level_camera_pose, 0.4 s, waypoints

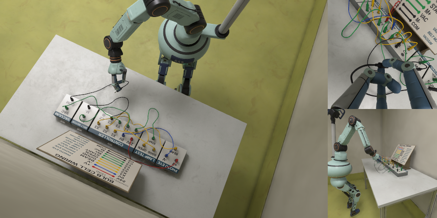R -86 1394 551, 13 66 -74, -99 8 -11, 17, tips 0 27 99, 11 2 142, -11 3 143. Base. Camera 1531, 11 95 30, 99 -11 0
R478848388513566426401508489017t500500500i500500500m500500500 B500500500

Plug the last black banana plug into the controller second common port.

R476847386507563423405526514003i486498493m514497492 B500501500
